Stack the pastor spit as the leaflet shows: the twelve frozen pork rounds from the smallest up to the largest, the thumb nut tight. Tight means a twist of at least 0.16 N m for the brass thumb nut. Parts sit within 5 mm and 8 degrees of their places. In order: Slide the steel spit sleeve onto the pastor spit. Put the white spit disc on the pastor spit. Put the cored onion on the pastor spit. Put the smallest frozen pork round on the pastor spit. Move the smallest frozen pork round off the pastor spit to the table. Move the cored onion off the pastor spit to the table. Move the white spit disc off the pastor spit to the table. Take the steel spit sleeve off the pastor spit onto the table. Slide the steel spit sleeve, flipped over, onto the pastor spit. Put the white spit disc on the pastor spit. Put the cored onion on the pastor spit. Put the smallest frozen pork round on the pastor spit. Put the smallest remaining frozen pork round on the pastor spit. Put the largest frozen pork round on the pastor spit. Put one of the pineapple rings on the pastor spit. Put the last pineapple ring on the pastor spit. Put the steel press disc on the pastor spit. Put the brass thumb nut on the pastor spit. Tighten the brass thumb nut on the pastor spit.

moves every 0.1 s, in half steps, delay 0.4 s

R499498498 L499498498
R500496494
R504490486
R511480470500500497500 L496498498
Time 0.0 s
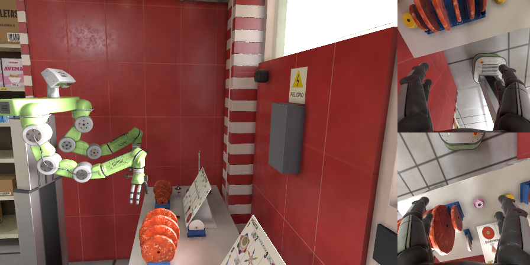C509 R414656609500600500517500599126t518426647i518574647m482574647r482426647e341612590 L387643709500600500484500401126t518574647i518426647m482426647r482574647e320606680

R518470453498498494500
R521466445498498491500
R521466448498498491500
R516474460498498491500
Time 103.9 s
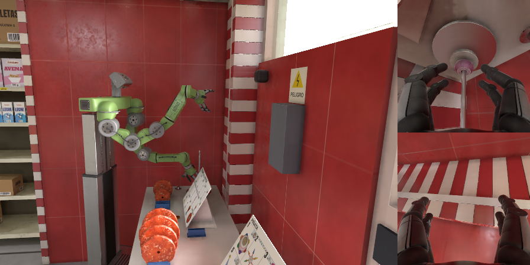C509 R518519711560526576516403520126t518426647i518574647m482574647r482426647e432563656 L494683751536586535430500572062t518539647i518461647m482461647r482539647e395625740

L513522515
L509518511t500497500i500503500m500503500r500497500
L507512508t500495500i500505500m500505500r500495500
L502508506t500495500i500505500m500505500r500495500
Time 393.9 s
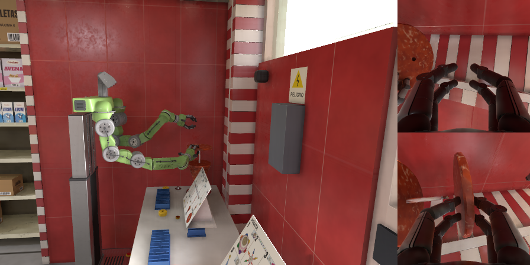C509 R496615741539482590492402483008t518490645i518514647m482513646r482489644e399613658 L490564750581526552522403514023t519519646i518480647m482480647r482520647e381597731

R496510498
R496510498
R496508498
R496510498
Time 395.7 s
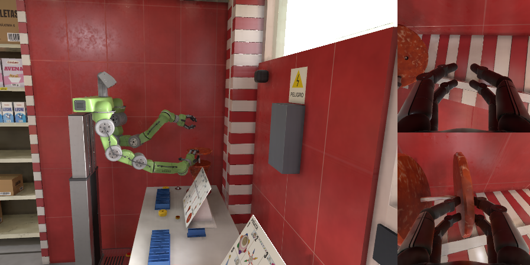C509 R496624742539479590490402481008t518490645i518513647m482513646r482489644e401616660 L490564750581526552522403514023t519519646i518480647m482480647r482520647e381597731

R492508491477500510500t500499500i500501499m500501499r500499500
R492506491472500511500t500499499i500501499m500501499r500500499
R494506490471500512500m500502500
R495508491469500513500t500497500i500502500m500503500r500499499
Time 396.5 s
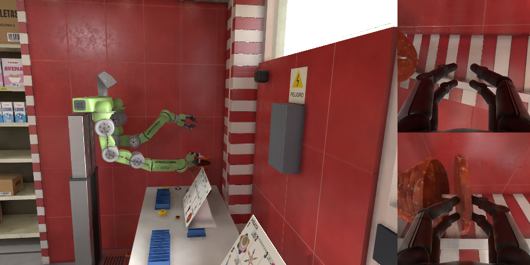C509 R495632740540502592499400502015t518486645i518517647m482516646r482485646e398613657 L490564750581526552522403514023t519519646i518480647m482480647r482520647e381597731

R495516491475500511500t500499501r500499500
R494512490485500507500t500504499i500493498m500494498r500506498
R492508488494500502500t500511497i500484495m500484495r500517495
R493504485t500517494i500477491m500477491r500525491
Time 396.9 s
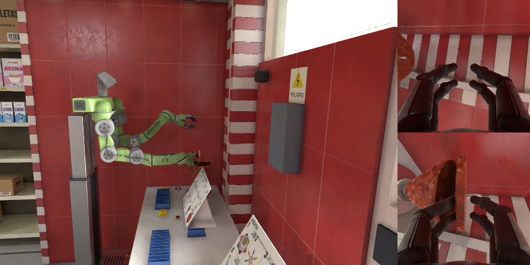C509 R494635738538530587511405528026t518478646i518521647m482520646r482479646e398606658 L490564750581526552522403514023t519519646i518480647m482480647r482520647e381597731

R490506485t500511496i500485494m500485494r500519493
R490508482t500504498i500494497m500494497r500510496
R488510476t500501499i500498499m500498499r500505498
R484506463t500499500i500501500m500500501r500502499
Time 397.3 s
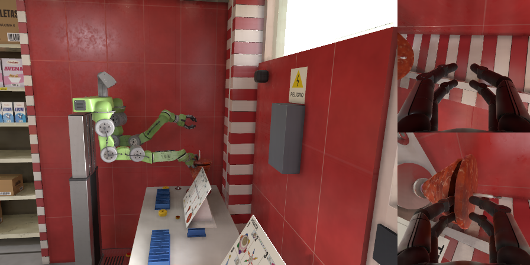C509 R493639737536542583516409539018t518480646i518515645m482515645r482480646e398603658 L490564750581526552522403514023t519519646i518480647m482480647r482520647e381597731

R479498454t500498501i500502501m500501501r500499500
R480486459t500500501i500504501m500504501r500501500
R485484471t500496501i500508502m500509502r500494502
R492488488t500497501i500507502
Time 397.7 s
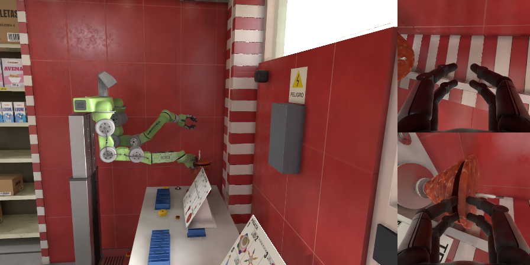C509 R492641735536542583516409539013t518483645i518512644m482513644r482484645e397604657 L490565751581526552522403514023t519519646i518480647m482480647r482520647e381597731

R496498498
R498500501
hold
hold
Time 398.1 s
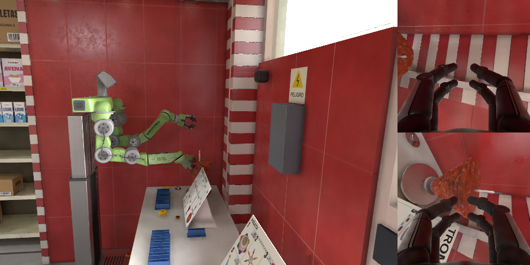C509 R489639726537542583516409539018t518482646i518516645m482516645r482484645e392605653 L489564749581526552522403514023t519519646i518480647m482480647r482520647e381597731

hold
hold
hold
hold
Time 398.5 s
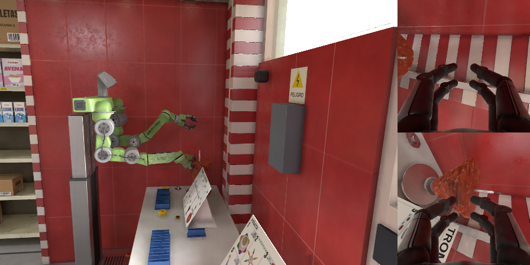C509 R489639726536542583516409539025t518479647i518520646m482521646r482480646e392605653 L490565750581526552522403514023t519519646i518480647m482480647r482520647e381597731

R491508492496498501500
R479518481490496501500t500497500i500503500m500503500r500497500
R463534466481492503500t500492500i500509500m500509500r500491500
R450550454471490503500t500487500i500514500m500514500r500486500
R442562444466490506500t500485500i500516500m500515500r500484500
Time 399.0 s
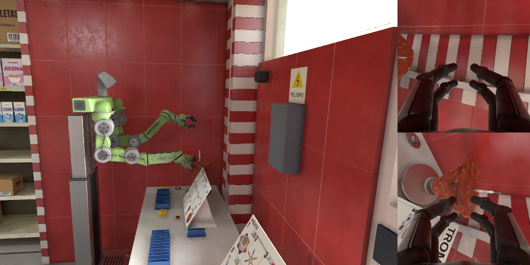C509 R489639726536542583516409539025t518479647i518520646m482521646r482480646e392605653 L490564750581526552522403514023t519519646i518480647m482480647r482520647e381597731

R442568442462488508500
R442570439462488511500m500506500
R445568436462490511500e477508491
R444564432461492510500e474518491 Le504500499
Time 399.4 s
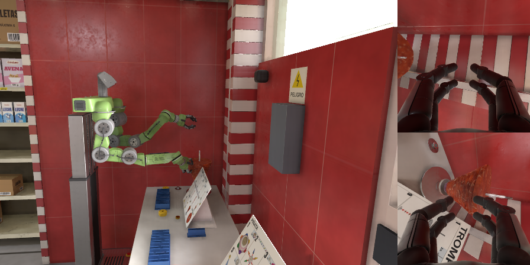C509 R482646719532553578515416551041t518471647i518528647m482529646r482472647e387605651 L490564750581526552522403514023t519519646i518480647m482480647r482520647e381597731

R446560431461492510500
R445556426462492511500
R445554423462494511500
R446550422462494511500
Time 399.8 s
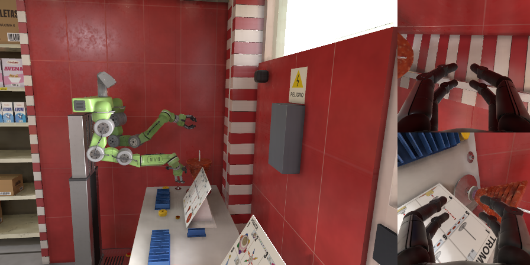C509 R470662706522574563516433573062t518461647i518539647m482539646r482461647e381606648 L490564750581526552522403514023t519519646i518480647m482480647r482520647e381598731

R447546419461496513500
R448542418461496513500
R449538420462496511500
R455534426465498509500
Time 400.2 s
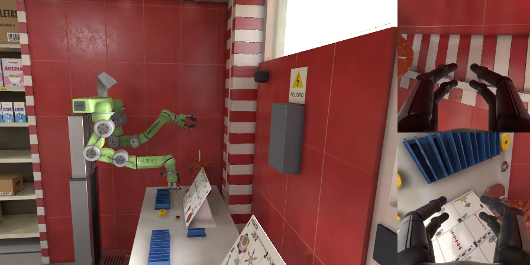C509 R458674689513590542515456589062t518461647i518539647m482539646r482461646e375608647 L490564750581526552522403514023t519519646i518480647m482480647r482520647e381597731

R461528439470498508500
R474520457478500505500
R484512475488500505500
R491506489494500502500
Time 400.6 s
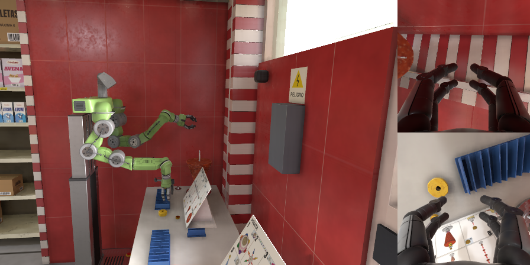C509 R447684671504599516515483597062t518461647i518539647m482539646r482461646e370608645 L490564750581526552522403514023t519519646i518480647m482480647r482520647e381598731

hold
hold
hold
hold
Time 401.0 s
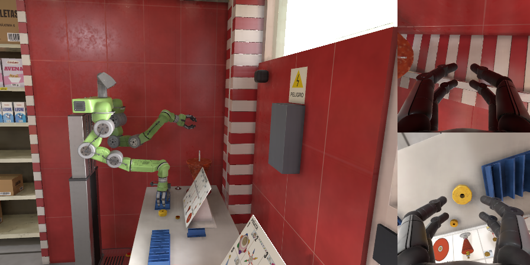C509 R442688662501600502515498599062t518461647i518539647m482539646r482461646e368609645 L490564750581526552522403514023t519519646i518480647m482480647r482520647e381598731

hold
R500500500
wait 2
R498498501
hold
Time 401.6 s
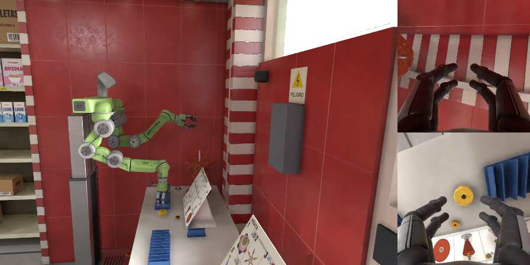C509 R441689661500600500515500599062t518461647i518539647m482539646r482461646e367609645 L490564750581526552522403514023t519519646i518480647m482480647r482520647e381598731

R498500501
R497512500
R497526500
R494542500
R494552500
R494550500
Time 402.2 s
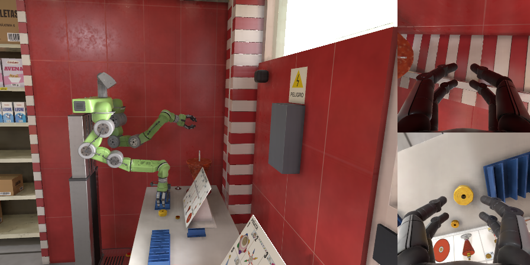C509 R441689661500600500515500599062t518461647i518539647m482539646r482461646e368609645 L490564750581526552522403514023t519519646i518480647m482480647r482520647e381598731

R497540500
R498532501
R497526500t500503500i500497500m500497500r500503500
R498518501t500505500i500495500m500495500r500505500
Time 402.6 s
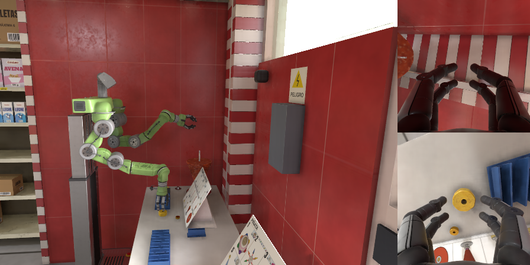C509 R441698661499600500515500599062t518461647i518539647m482539646r482461646e369612645 L490564750581526552522403514023t519519646i518480647m482480647r482520647e381598731

R497512500t500505500i500495500m500495500r500505500
Rt500505500i500495500m500495500r500505500
Rt500505500i500495500m500495500r500505500e494514500 Le500498500
Rt500505500i500495500m500495500r500505500
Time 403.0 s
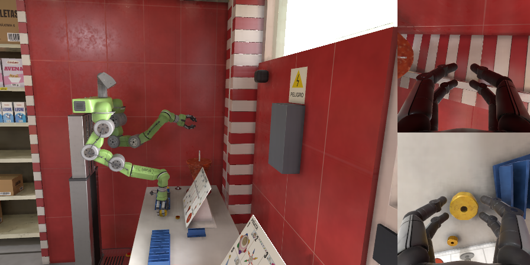C509 R441705661500600500515500599061t518461647i518539647m482539646r482461647e370615645 L490564750581526552522403514023t519519646i518480647m482480647r482520647e381598731

Rt500505500i500495500m500495500r500505500
Rt500501500i500495500m500500501r500505500
Rt500503499i500495499m500495499r500505499
Rt500509498i500488497m500486497r500512497
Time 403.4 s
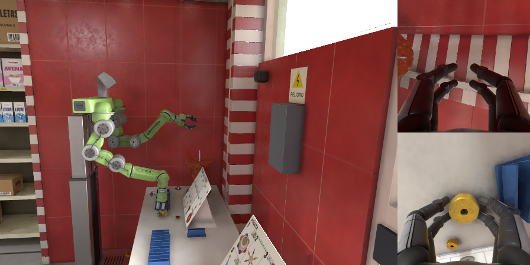C509 R441707661500600500515500599049t518468647i518533647m482533647r482467647e370617645 L490564750581526552522403514023t519519646i518480647m482480647r482520647e381597731

R498498501t500514496i500480494m500479494r500519494
R498490501t500514496i500480494m500479494r500520494
R497480500
R497474500
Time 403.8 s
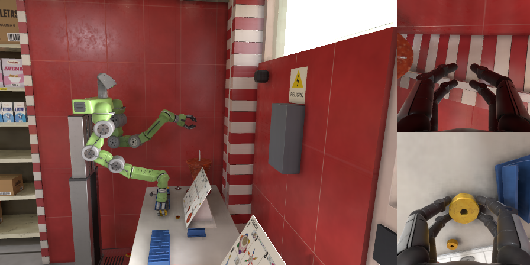C509 R441707661500600500515500599044t518470647i518530647m482531647r482470647e370617645 L490564750581526552522403514023t519519646i518480647m482480647r482520647e381597731

R497476500
R500484500
hold
hold
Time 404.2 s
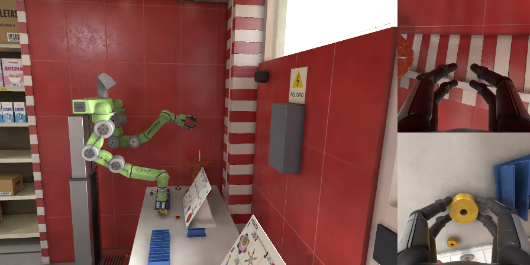C509 R441705661500600500515500599040t519472646i518528646m482529646r482472646e369617645 L490564750581526552522403514023t519519646i518480647m482480647r482520647e381597731

hold
R497488500e501484502 L497498487497502500500
R497474500e500480500 L492494470493506498500e500500494
R498452501e493484498 L487488442485514497500e507510486
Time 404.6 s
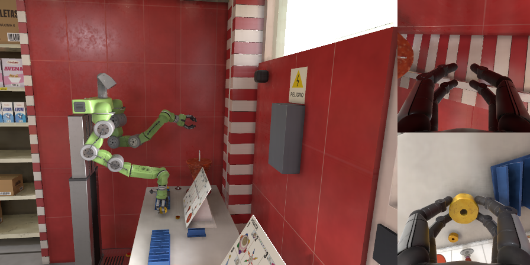C509 R441702661500600500515500599040t519472646i518528646m482529646r482472646e369616645 L490564750581526552522403514023t519519646i518480647m482480647r482520647e381597731

R496434501 L484488416479522497500e507512481
R500414500 L479482402476524497500
R499410498 L475480397473526497500
R499428498 L470480397475528498500
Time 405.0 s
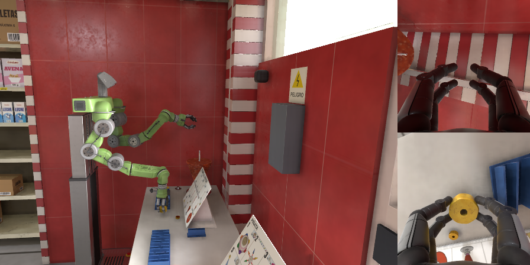C509 R441699661500600500515500599040t519472646i518528646m482529646r482472646e369613645 L489564747582527550521404516023t519519646i518480647m482480647r482520647e381597730

R498452501e503490500 L467478400476528500500e499500477
R498474501 L461480402477528501500
Re503498500 L458478402477528501500e496498480
Re503496500 L452478404479528503500e496500480
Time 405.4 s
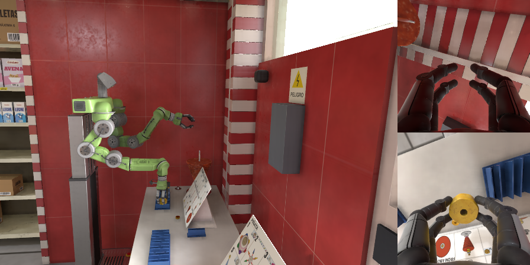C509 R441683661501600500515500599040t519472646i518528646m482529646r482472646e366608645 L486561727590531531523407528023t519519646i518480647m482480647r482520647e380598726

L447476411480528501500
L449480422483526502500
Re501498502 L455482438486522502500e498500486
L468488459491516502500e505502488
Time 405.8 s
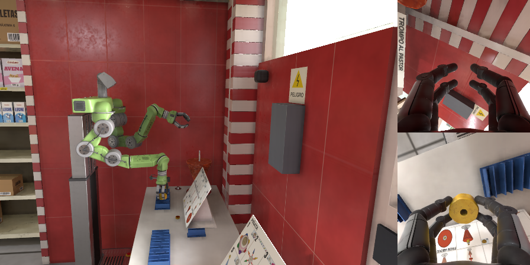C509 R441677661500600500515500599040t519472646i518528646m482529646r482472646e365606644 L478557705594534507529412538023t519519646i518480647m482480647r482520647e379597721

L482492476496510501500
L492496491
L496498498498502501500
hold
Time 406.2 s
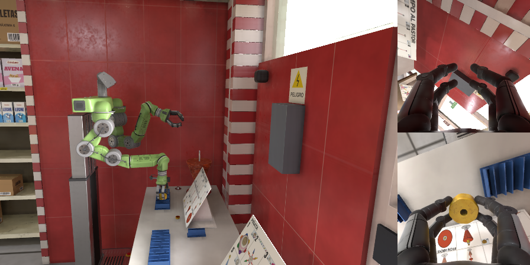C509 R440677661500600500515500599040t519472646i518528646m482529646r482472646e366606644 L468553687593535485537418543023t519519646i518480647m482480647r482520647e377597718

hold
hold
hold
L497498503
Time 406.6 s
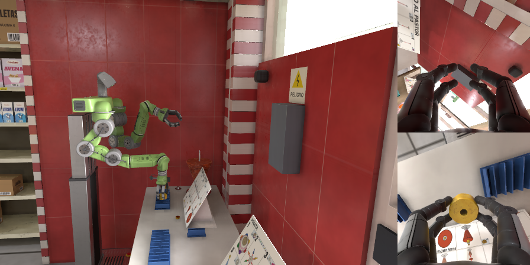C509 R441677661500600500515500599040t519472646i518528646m482529646r482472646e366606644 L466552683592535481540419543023t519519646i518480647m482480647r482520647e377597717

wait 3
L497498503 B500500503
B500500511
B500500523
B500500535
B500500547
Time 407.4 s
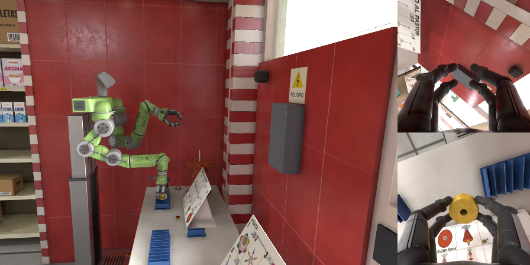C509 R441677661500600500515500599040t519472646i518528646m482529646r482472646e366606644 L466552684592535480540419543023t519519646i518480647m482480647r482520647e377597717

B500500556
B500500565
B500501571
B500501575
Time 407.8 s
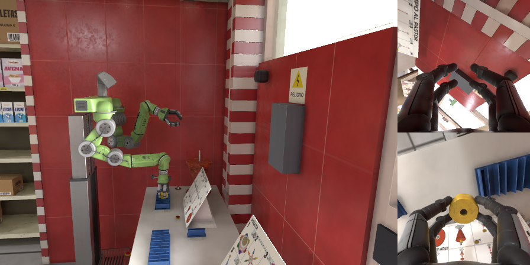C509 R442677668500600500509500600040t519472646i518528646m482529646r482472646e368606647 L466552692593535486538419546023t519519646i518480647m482480647r482520647e375597720

B500500578
B500500579
B500500577
B500500573
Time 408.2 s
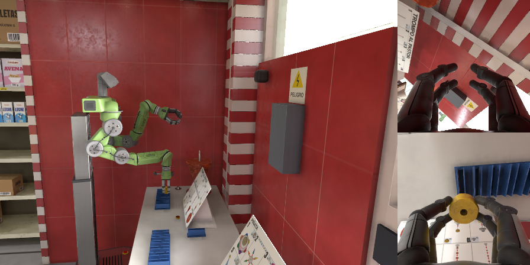C509 R444677689500600500490500599040t519472646i518528646m482529646r482472646e375606655 L463552718594535504528419552023t519519646i518480647m482480647r482520647e369597728

B500500567
B500500561
B500500551
B500500541
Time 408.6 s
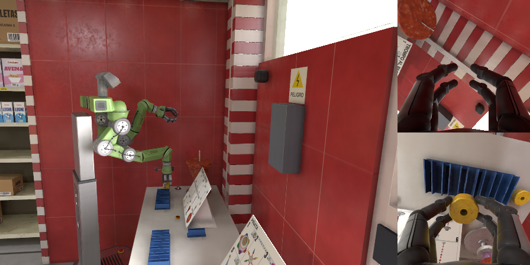C509 R441677716500600500467500595040t519472646i518528646m482529646r482472646e382606667 L453552748590535525516419557023t519519646i518480647m482480647r482520647e359597736

B500500529
B500500517
hold
hold
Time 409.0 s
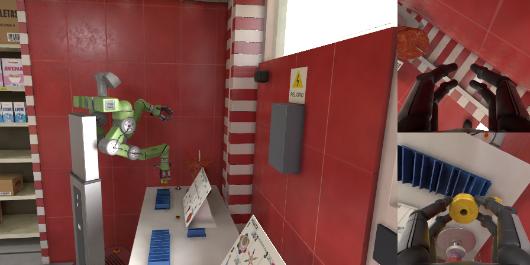C509 R434677736500600500451500587040t519472646i518528646m482529646r482472646e385606677 L440552770584535541505419559023t519519646i518480647m482480647r482520647e349597741

L499500498
hold
hold
R505492506500494500500
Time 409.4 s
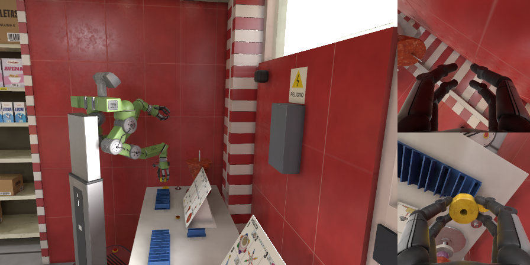C509 R431677742500600500446500584040t519472646i518528646m482529646r482472646e386606680 L435552776582535546502419559023t519519646i518480647m482480647r482520647e346597742

R516482513500488500500
R531460524500480503500
R542438530500474503500
R547426533501470502500
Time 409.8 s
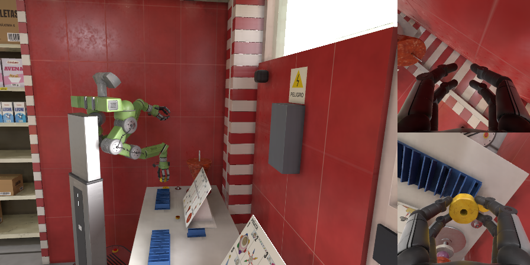C509 R431677742500600500446500584040t519472646i518528646m482529646r482472646e386606680 L435552776582535546502419559023t519519646i518480647m482480647r482520647e346597742

R547424533500470500500
R544426530500474500500
R542428527500476500500
R542434525501476502500
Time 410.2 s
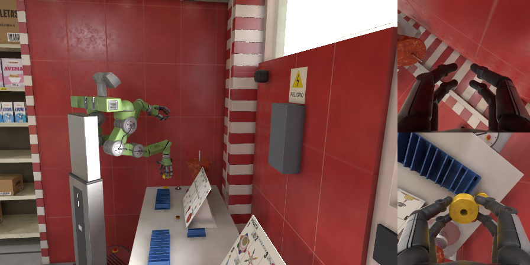C509 R437669746498600500435499576040t519472646i518528646m482529646r482472646e391603686 L435552776582535546502419559023t519519646i518480647m482480647r482520647e346597742

R541436523501476502500
R541440523500478500500
R539442521500478500500
R540444519500478500500
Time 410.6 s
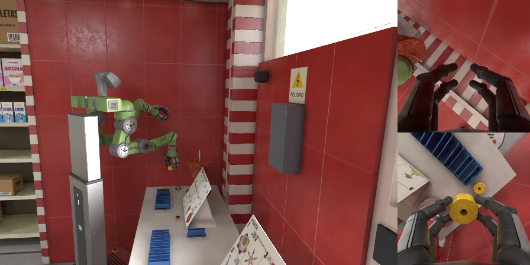C509 R448654753498600500421498561040t519472646i518528646m482529646r482472646e399597695 L435552776582535546502419559023t519519646i518480647m482480647r482520647e346597742

R540444519502478499500
R540446519502478499500
R541448517502478499500
R541450515502478499500
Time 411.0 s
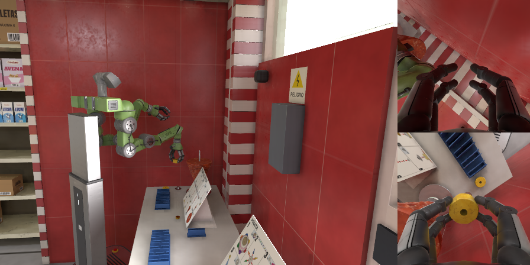C509 R457641758496600499412497547040t519472646i518528646m482529646r482472646e407589702 L435552776582535546502419559023t519519646i518480647m482480647r482520647e346597742

R541450515502476499500
R543452513502476499500
R544452512502476499500
R545454509502474499500
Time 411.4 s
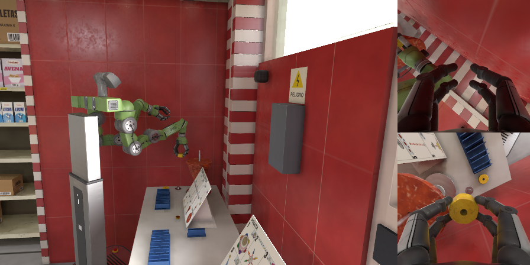C509 R466630762496600499405497531040t519472646i518528646m482529646r482472646e415582708 L435552776582535546502419559023t519519646i518480647m482480647r482520647e346597742

R546456508500474497500
R546460505500472497500
R548462504502472496500
R547470502503470497500
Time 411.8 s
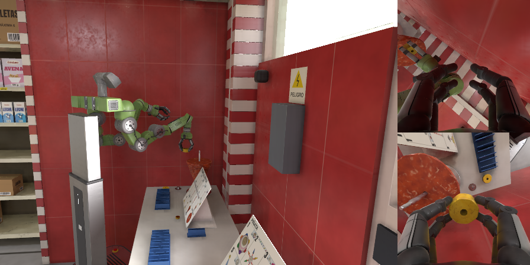C509 R476620765496600499401496514040t519472646i518528646m482529646r482472646e423574714 L435552776582535546502419559023t519519646i518480647m482480647r482520647e346597742

R546478498502470496500
R544490493502470496500
R539500490500470497500
R529506491500476497500
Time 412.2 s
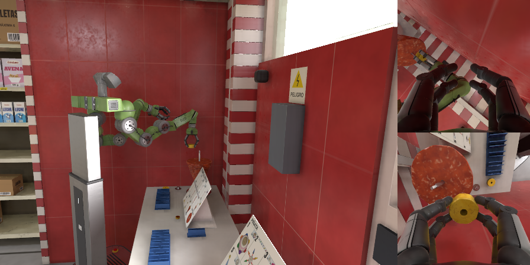C509 R487612767497600498400497493040t519472646i518528646m482529646r482472646e432566718 L435552776582535546502419559023t519519646i518480647m482480647r482520647e346597742

R518508493502484496500
R505506496e510528505 Le500500500
hold
hold
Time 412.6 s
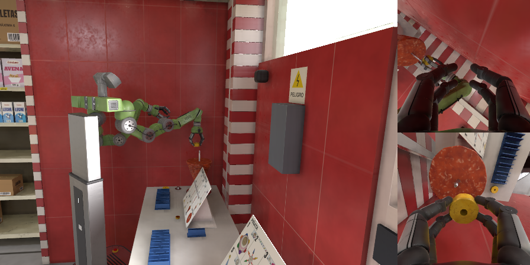C509 R497610766498600498404498470040t519472646i518528646m482529646r482472646e439564719 L435552776582535546502419559023t519519646i518480647m482480647r482520647e346597742

hold
Ri501482495m501480494r501518495
hold
hold
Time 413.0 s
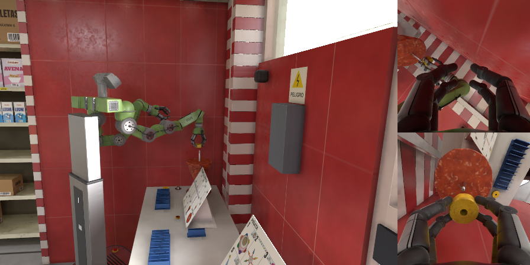C509 R500612765500600499407499464040t519472646i518528646m482529646r482472646e441568720 L435552776582535546502419559023t519519646i518480647m482480647r482520647e346597742

R493496498
hold
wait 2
R499502493
R503504485
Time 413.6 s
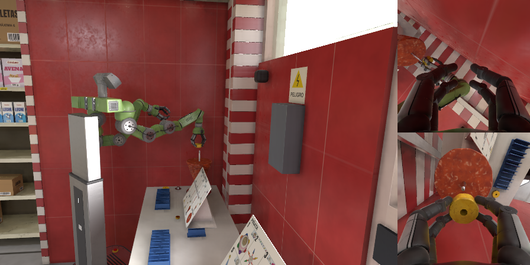C509 R500611765500600499407499464040t519472646i518528646m482529646r482472646e441568719 L436552776582535546502419559023t519519646i518480647m482480647r482520647e346597742

R506506474
R508506467
R507506471498500501500
R503506482
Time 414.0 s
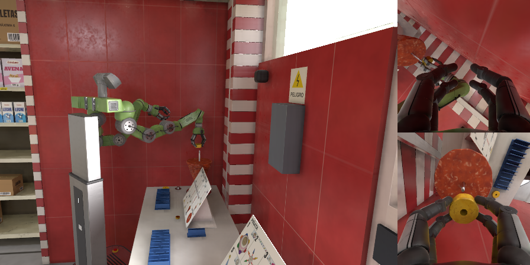C509 R500612764500600499407499464040t519472646i518528646m482529646r482472646e441568719 L435552776582535546502419559023t519519646i518480647m482480647r482520647e346597742

R499508490
R496508495
R494508500
R494510500i501482495m501480494r501518495
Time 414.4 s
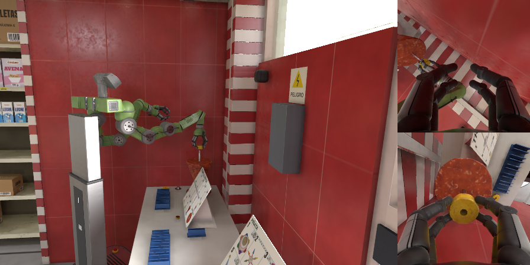C509 R502614759499600498407499464040t519472646i518528646m482529646r482472646e441570716 L435552776582535546502419559023t519519646i518480647m482480647r482520647e346597742

R496510498i501482495m501480494r501518495
R496508498i501482495m501480494r501518495
R496508498i501482495m501480494r501518495
R496508498i501482495m501480494r501518495
